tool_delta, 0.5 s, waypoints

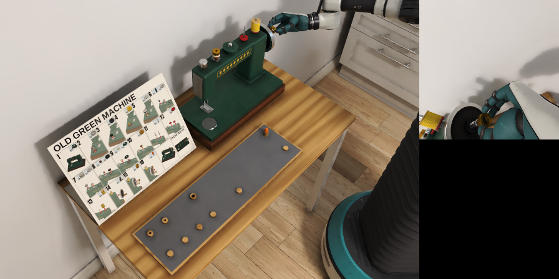R 244 1018 1295, -73 0 -68, -67 17 72, 19, tips 15 28 124, 24 62 126, 6 62 125, -10 43 56, -22 42 51. Base. Camera 1222, 0 80 61, 100 0 0

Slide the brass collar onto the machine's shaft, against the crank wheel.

R501502501499500500485t502511497i499493498m500496499r500500500l501499500
